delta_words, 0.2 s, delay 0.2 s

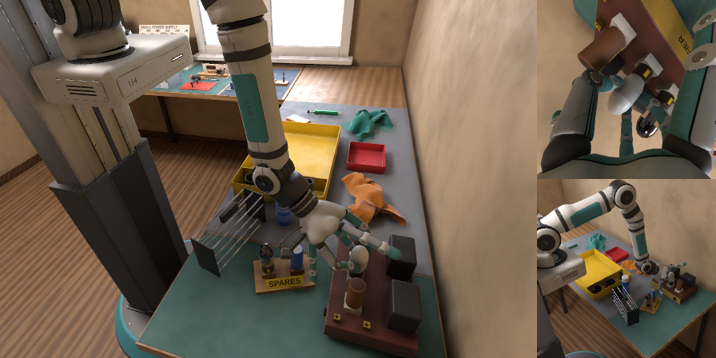R 158 512 371, 67 64 -38, 49 0 87, 32, tips 0 -23 146, 111 -36 131, 14 21 146, -14 20 146, -111 -36 131. Base. Camera 632, -4 62 79, 100 6 0

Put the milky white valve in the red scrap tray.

R up 16 tipaway 0 close 16t500535474i490503508m481473478r519474479l510503508 B500500500
